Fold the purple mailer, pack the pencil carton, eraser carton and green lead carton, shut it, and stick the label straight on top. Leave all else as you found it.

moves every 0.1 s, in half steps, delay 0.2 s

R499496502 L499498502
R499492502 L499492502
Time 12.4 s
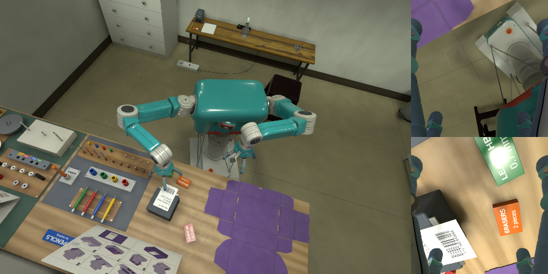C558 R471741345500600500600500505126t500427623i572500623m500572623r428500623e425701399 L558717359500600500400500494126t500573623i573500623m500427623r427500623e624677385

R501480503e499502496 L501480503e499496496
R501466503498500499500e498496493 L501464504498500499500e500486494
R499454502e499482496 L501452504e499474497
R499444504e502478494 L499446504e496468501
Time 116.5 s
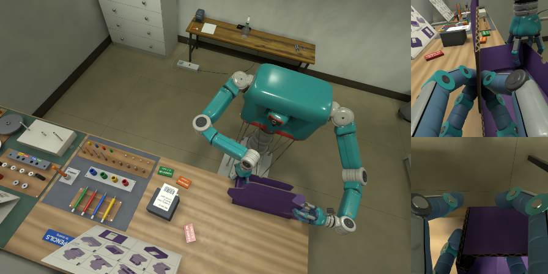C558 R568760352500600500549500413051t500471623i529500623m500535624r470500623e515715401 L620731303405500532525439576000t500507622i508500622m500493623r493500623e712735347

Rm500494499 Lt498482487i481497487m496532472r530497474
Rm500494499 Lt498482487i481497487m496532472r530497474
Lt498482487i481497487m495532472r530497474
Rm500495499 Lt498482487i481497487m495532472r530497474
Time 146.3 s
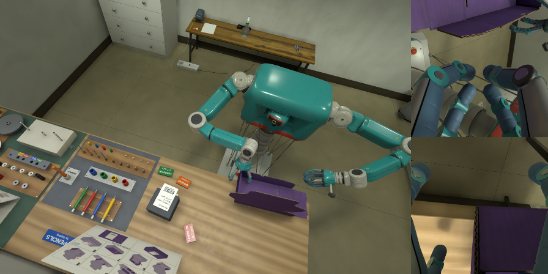C558 R568761356498598479559484421116t500435623i565500623m500565623r436500623e509717406 L650742345421558521443442442015t500514623i515500623m500486623r485500623e756695366

R504496499
R504496499
R504496499
hold
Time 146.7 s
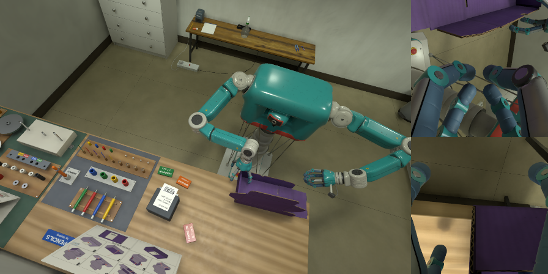C558 R569761355498598479559484421116t500435623i565500623m500565623r436500623e510717406 L650742345421558521443442442015t500514623i515500623m500486623r485500623e756695366

R502492501
R501464504
R502432507
R504418508
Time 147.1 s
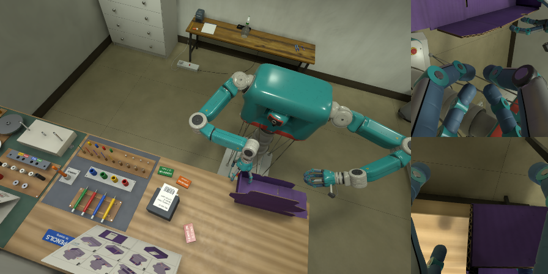C558 R570758356498598479559484421116t500435623i565500623m500565623r436500623e510716405 L650742345421558521443442442015t500514623i515500623m500486623r485500623e756695366

R509422499504502499500
R528448463513504500500 L501510504
R549476428520506498500e573452439 L501522504
R559494411524508498500e593454435 L502528505500498500500
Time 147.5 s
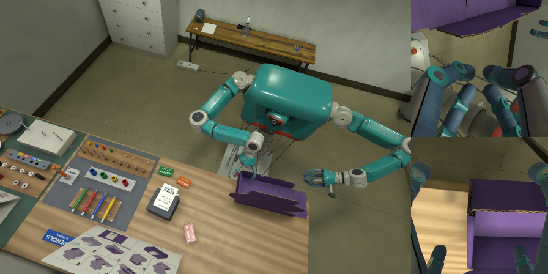C558 R572743353498598483558487419116t500435623i565500623m500565623r436500623e514707400 L650742345421558520443442442015t500514623i515500623m500486623r485500623e756695366

R556504409524510498500 L502528507
R539534431515506499500 L501526509499498502500
R519564454507504498500 L502528507
R505582468 L502528507
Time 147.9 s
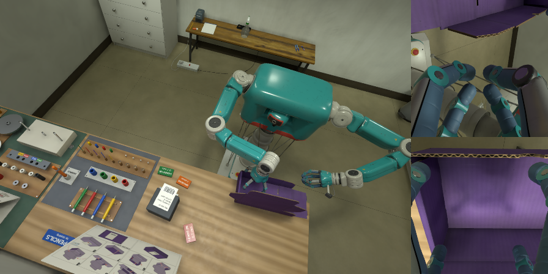C558 R583745336499600499553500415116t500435623i565500623m500565623r436500623e534701388 L651749346420557520444442441015t500514623i515500623m500486623r485500623e756698367

R502582475 L499524508
R503562486 L501514504500498500500
R500542494
R499526497
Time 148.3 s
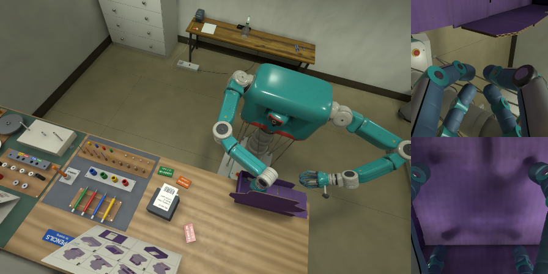C558 R584762330500600501552501415116t500435623i565500623m500565623r436500623e540709387 L651755347420557519444442441015t500514623i515500623m500486623r485500623e756701367

R500520500
R499526502
R499532502t500501500
R499534502
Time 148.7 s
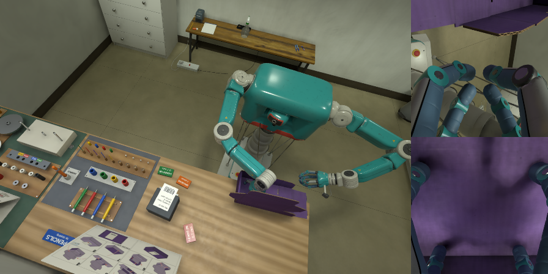C558 R584764330500600499552500415117t500435623i565500623m500565623r435500623e540711387 L651754348420557519444442441015t500514623i515500623m500486623r485500623e756701367

hold
Ri499500501
hold
Rt500502501
hold
Ri499500502 L499500496
Rr501500501 L498500493
L498500493
Rt500503501
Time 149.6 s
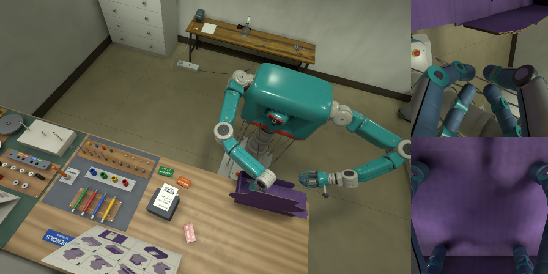C558 R584764330500600500552500415117t500434623i565500623m500565623r435500623e541711387 L651755348420557519444442441015t500514623i515500623m500486623r485500623e756701367

hold
hold
Ri499500501 L462510499
Rt500503501 L430520499
L436518477
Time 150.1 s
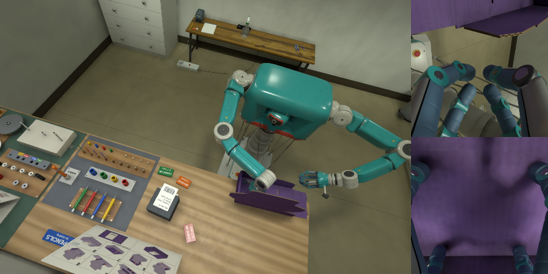C558 R584764330500600500552500415117t500435623i565500623m500565623r435500623e541711387 L650755347420557518444442441015t500514623i515500623m500486623r485500623e754703365

L460510452
Rt500504501r501500502 L473504437
Rm500499500 L474500436500502500500
L465498439500506500500t500501500
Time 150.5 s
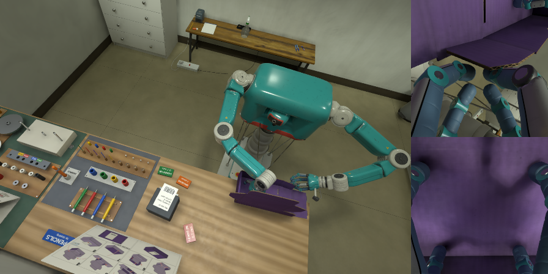C558 R584764330500600500552500415117t500435623i565500623m500565623r435500623e541711387 L638758342420557519444442441015t500514623i515500623m500486623r485500623e746711357

L452498449500508500500
Rm500501500r502500501 L442500467500510500500t500502501
Rm500501500 L436500482501512498500
L435500498501514498500e440512466
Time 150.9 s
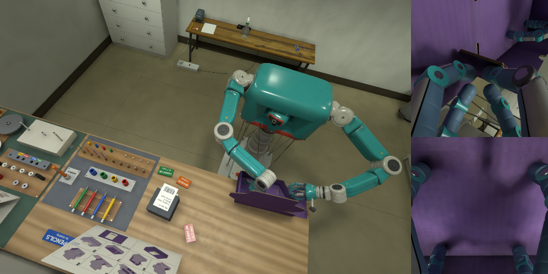C558 R584764330500600500552500415115t500435623i565500623m500564623r435500624e541711387 L629758331421557523441442444014t500513622i515500623m500486623r485500623e734717349

L438500514500516500500t500502501e446510472
L449500524500514500500e456508480
L461500526500512500500t500499500e469506487
Ri499500500 L479500518
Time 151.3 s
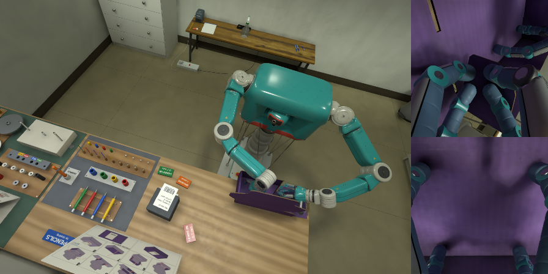C558 R584764330500600500552500415116t500435623i565500623m500565623r435500623e541711387 L616758333424557532435442451016t500515624i515500623m500486623r486500623e723719343

L497500501
Rt500504501r502500500 L527500478500492500500
L554500462500484500500r498500501
L573500462502478501500
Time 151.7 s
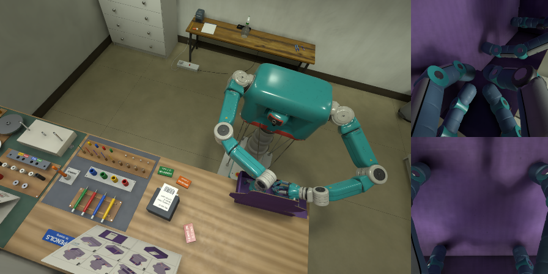C558 R584764330500600500552500415117t500435623i565500623m500565623r435500623e541711387 L613758335426558534433442453015t500514623i515500623m500486623r486500623e722719343

R499534502m500499500 L583502468502476501500r499500501
Ri499500501 L589502470500474500500
Rr503500501 L586502467500472500500r501500500
Rm500499501 L566502447500468500500
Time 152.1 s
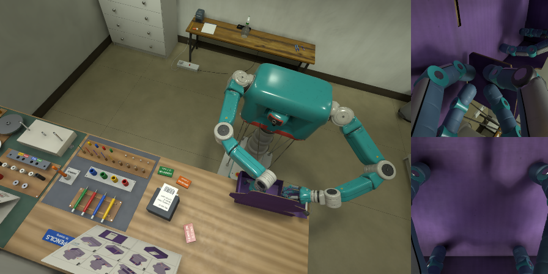C558 R584764330500600500552500415117t500435623i565500623m500565623r435500623e541711387 L630758328421557521442442443015t500514623i515500623m500486623r485500624e737715351

Ri498500502r503500502 L543500422500464500500
L511500404500470500500
L490500397500476500500
L479500397502480501500
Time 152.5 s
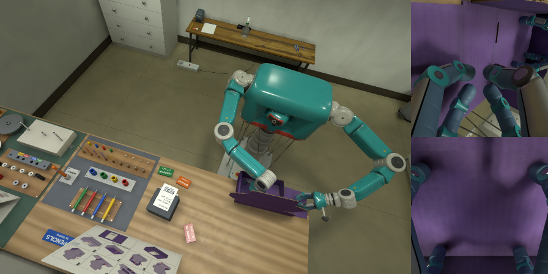C558 R584764330500600500552500415117t500435623i565500623m500565623r435500623e541711387 L642758314418557502458442431015t500514623i515500623m500486623r485500624e742713354

Rm500499501 L474500406500482500500
L454500439500488500500
L436498477500492500500
Rr504500501 L450498516
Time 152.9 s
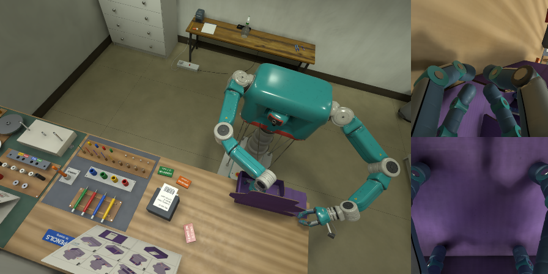C558 R584764330500600500552500415116t500435623i565500623m500565623r435500623e540711387 L636758294418557491468442425015t500514623i515500623m500486623r485500624e731716347

L476500543
L501500556e530474511
Rt500505501m500498500r504500502 L508500562m500499500
L501500562
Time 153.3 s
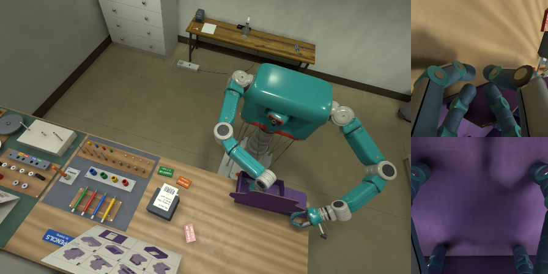C558 R584764330500600500552500415116t500435623i565500623m500565624r435500623e540711387 L628758299419557488470442425015t500514623i515500623m500486623r486500623e731713346

L491502561r499500500
L474500555
Ri498500500m500499500 L462500548r498500500
L449500535
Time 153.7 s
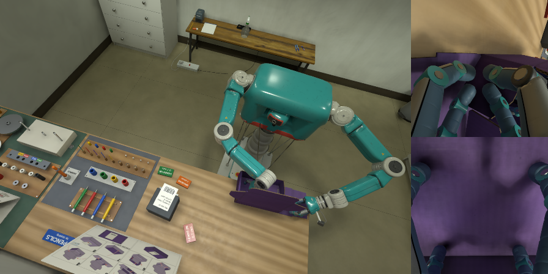C558 R584764330500600500552500415116t500435623i565500623m500564623r435500623e540711387 L628758312419557488470442424016t500514623i515500623m500485623r487500623e735707347

L441500522
L439500506r497500501
L439498491r498500501
L448500484t500501500
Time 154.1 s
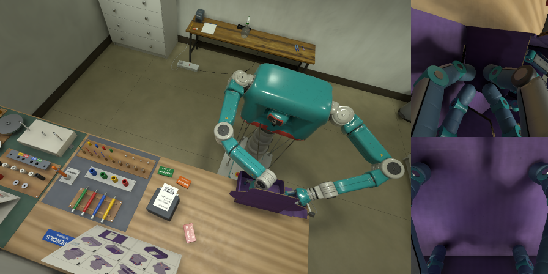C558 R584764330499600500552500415116t500435623i565500623m500564623r435500623e541711387 L617758320419557489469442425015t500514623i515500623m500485623r486500623e727709343

L464500483r501500500
Rr505500501 L481500487t500502500
Ri498500502 L500502494
L532502505
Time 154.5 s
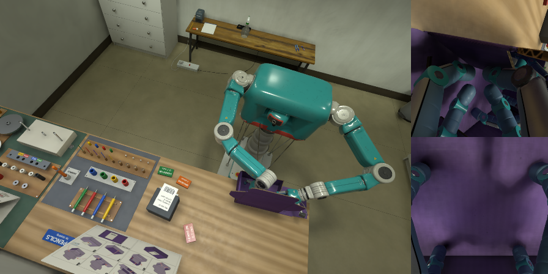C558 R584764330499600500552500415116t500435623i565500622m500564623r435500623e541711387 L608758318419557489469442425015t500514623i515500623m500485623r485500623e720712340

L564502512t500502501e554474521
Rm500500501 L583502506500506500500e563462527
L587502493501514498500t500500501e566482536
L591504482501520498500t500499500e562520545
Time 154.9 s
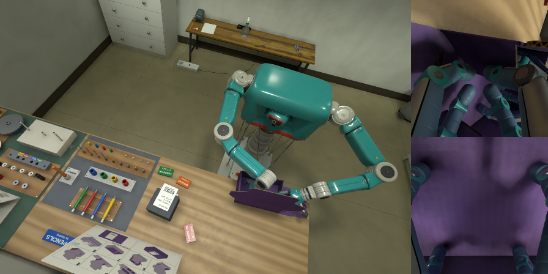C558 R584764329500600500552500415116t500435623i565500623m500564623r435500623e541711387 L617758319419557489469442425017t500515623i515500623m500485623r485500623e730707344

L586504478500522500500e553534547
Ri498500501 L554502485499516502500
hold
L499500497
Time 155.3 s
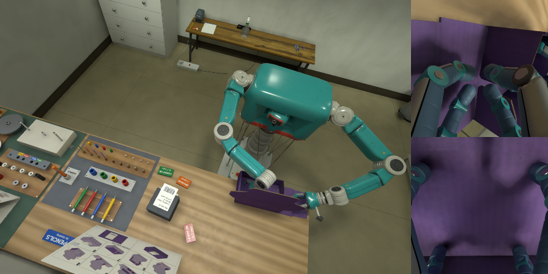C558 R584764329500600500552500415116t500435623i565500623m500564623r435500623e540711387 L635759316418557499460442429016t500515624i515500623m500485623r485500623e740711352

hold
Rr506500502
hold
Rt500505502
L499502497
Rm500501500
Rr506500502
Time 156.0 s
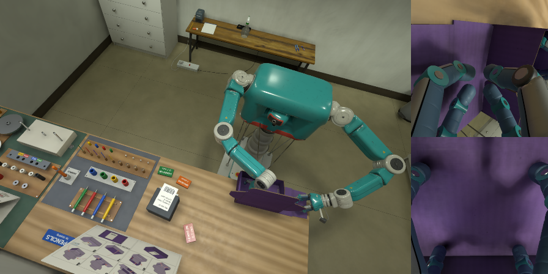C558 R584764329500600500552500415116t500435623i565500623m500564623r435500623e541711387 L636759316418557501459441430016t500515623i515500623m500485623r485500623e740711352

Rm500501499
hold
L518496510502496501500t500508500i508500500m500492500r492500500
L551488535501488504500t500516500i517500500m500484500r483500500
Rt500504501i497500501 L577484553499484508500t500515500m500484500
L583482559500484511500
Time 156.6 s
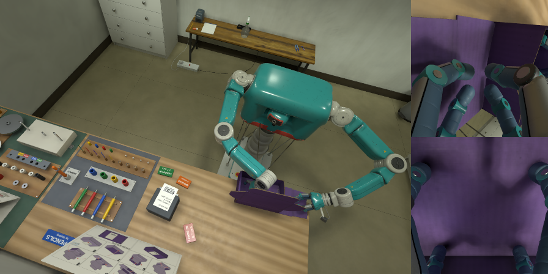C558 R584764329500600500552500415116t500435624i565500623m500565623r435500623e541711387 L641758319417556497463441428030t500522624i521500623m500479623r479500623e746708356

Rm500500501 L570492553500484513500m500495500
Rt500504500i497500501r507500502 L554512540498486516500
L542526532497486520500
Rm500499500 L524536521497488520500
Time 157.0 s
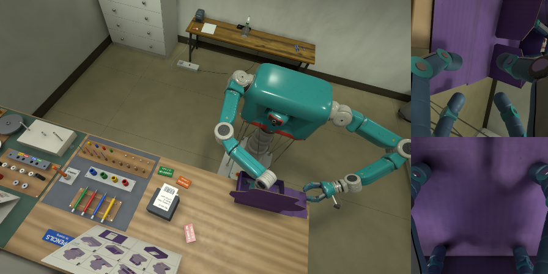C558 R584764329500600500552500415116t500435623i565500623m500565623r435500623e541711387 L656756330413548486477437425049t500531624i531500623m500469623r469500623e760703373

L502546511498492518500
L475540506497496514500
L455524507499498508500
L444510508
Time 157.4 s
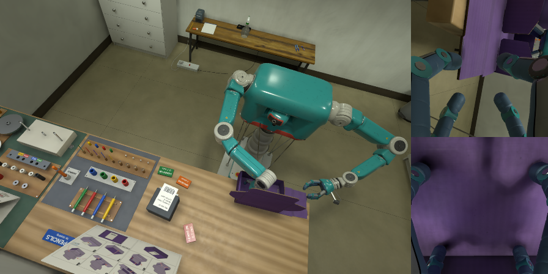C558 R584764329500600500552500415116t500435623i565500623m500565623r435500623e541711387 L657764334409535479491434426049t500531624i532500623m500469623r469500623e762719383

L442504509500500500500
Rm500499501 L442498509
L446492508501502498500
L464480504501506496500
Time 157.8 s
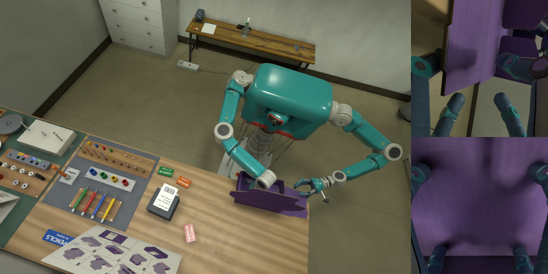C558 R584764329500600500552500415116t500435623i565500623m500565623r435500623e541711387 L645765336408534479492433426049t500531624i532500623m500469623r469500623e756719373

L483470500502512494500
Ri496500502 L492464499501522490500
Rr508500502 L494462498502532484500
Rt500505502 L496464494502538477500e474432459
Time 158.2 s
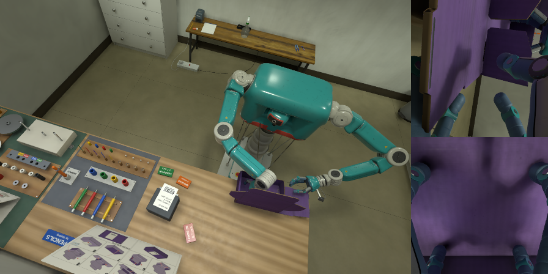C558 R584764329500600499552500415116t500435623i565500623m500565623r435500623e541711387 L640760338408538488483434427049t500531624i532500623m500469623r469500623e752709364

L496464494500542477500e470438460
L496462492498542476500e472456467
L495460490496542475500e471470468
L490456481495532477500i497500499e465472466
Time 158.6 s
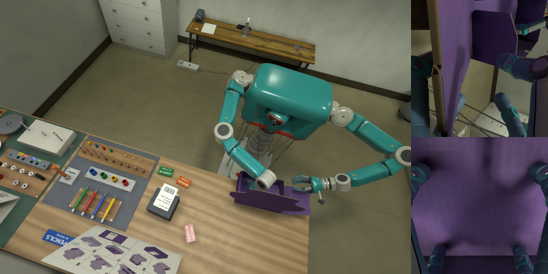C558 R584764329500600500552500415116t500435623i565500623m500565623r435500623e541711387 L639752338416553514451439437049t500531623i534500624m500469623r469500623e747697356

L480450472495520479500e460464464
L472446465496508482500i496500499e461466467
L466448465495498483500
L459452473496488488500
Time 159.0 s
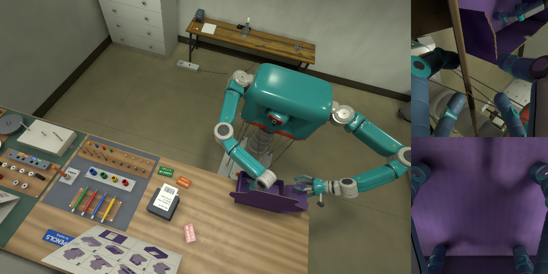C558 R584764329500600500552500415116t500435623i565500623m500565623r435500623e541711387 L636742334429566525433447449049t500531624i532500623m500469623r469500623e739690349

L450456484498482493500i498500500
Rm500498500 L443464493501484498500
Rt500505501 L438476495
L455488497i499500500
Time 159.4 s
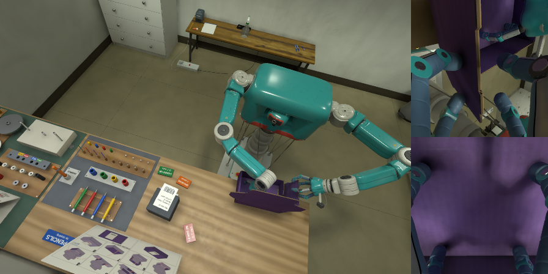C558 R584764329500600500552500415116t500435623i565500623m500565623r435500623e541711387 L626733330431571516435450443049t500531624i531500623m500469623r469500623e731684344

L480494497
Rr509500502
L499500496
Li500500501
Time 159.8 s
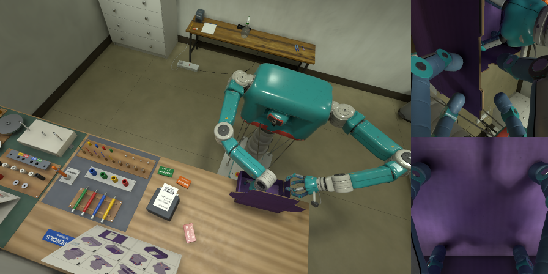C558 R584764329500600500552500415116t500435623i565500623m500565623r435500623e541711387 L620731330431571516435450443049t500531624i531500623m500469623r469500623e726684342

L485502501i501500500
L466504505
Ri495500502 L453506507
L453508507
Rr509500503 L455514507
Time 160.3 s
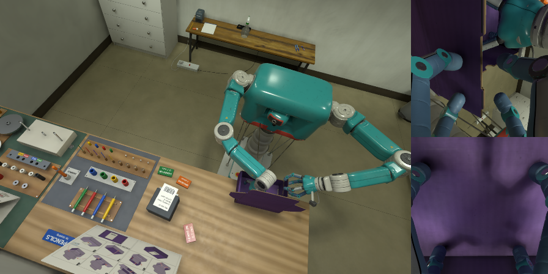C558 R584764329500600500552500415116t500435623i565500623m500565623r435500623e541711387 L616732331431571516435450442049t500531624i532500623m500469623r469500623e722684339

Rm500498501 L460524505
L481528500
L508524494
L531520490
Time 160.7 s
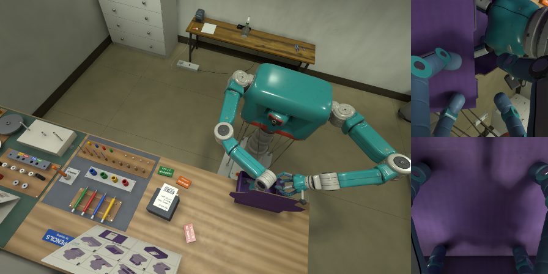C558 R584764329500600500552500415116t500435623i565500623m500565623r435500623e541711387 L608736333431571516435450443050t500531624i532500623m500468623r469500623e715686336

L542518489i501500501
L545520488499500497500m500498501e534500512
Rr510500502 L543522488498500493500i502500501
L533526491499500485500m500497502
